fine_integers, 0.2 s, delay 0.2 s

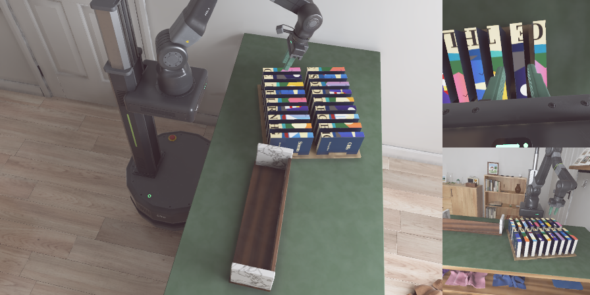R 499 126 193, -26 -7 -96, -24 97 -1, 33. Base. Camera 531 -1148 1281, -14 59 -80, 97 23 0
49897,12584,19327,3441,-28505,563,3348,0,0,0

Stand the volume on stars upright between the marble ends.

49819,13106,18741,3509,-28397,509,3348,-6,-4,1
